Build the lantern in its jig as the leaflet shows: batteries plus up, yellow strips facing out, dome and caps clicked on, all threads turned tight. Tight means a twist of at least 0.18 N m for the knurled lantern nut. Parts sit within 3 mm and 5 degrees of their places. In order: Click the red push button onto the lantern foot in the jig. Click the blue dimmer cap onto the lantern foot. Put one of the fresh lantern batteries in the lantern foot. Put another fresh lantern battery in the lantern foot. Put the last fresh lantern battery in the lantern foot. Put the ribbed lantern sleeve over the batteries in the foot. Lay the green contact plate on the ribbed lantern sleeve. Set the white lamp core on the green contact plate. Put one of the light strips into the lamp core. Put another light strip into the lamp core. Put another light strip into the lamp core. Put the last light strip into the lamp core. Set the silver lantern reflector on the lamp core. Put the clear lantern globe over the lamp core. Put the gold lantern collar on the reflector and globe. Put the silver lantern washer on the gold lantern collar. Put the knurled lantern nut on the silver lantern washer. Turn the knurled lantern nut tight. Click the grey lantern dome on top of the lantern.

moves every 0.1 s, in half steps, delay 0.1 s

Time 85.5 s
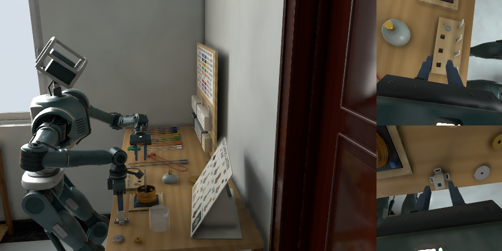C516 R437685586501600500520500402041e373615547 L441678703504582443400501494034e391651793

L475512605501504502500
L475512605500504500500
L475510605500504500500
L475510605
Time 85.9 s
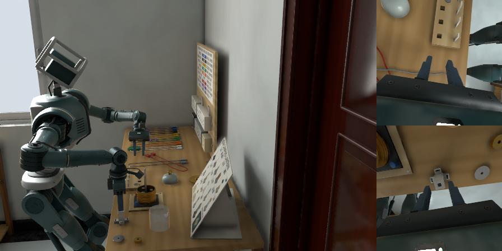C516 R437685586501600500520500402041e373615547 L436681727503582443400501496034e375644805

L475512605501504502500
L477512607
L475510605498504501500
L475510605
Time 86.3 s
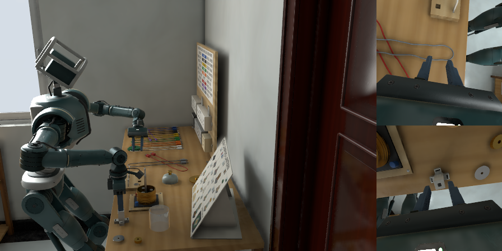C516 R437685586501600500520500402041e373615547 L430683753501582443400500499034e360635812

L475512605500504500500
L475512605
L474510606
L474510606501504502500
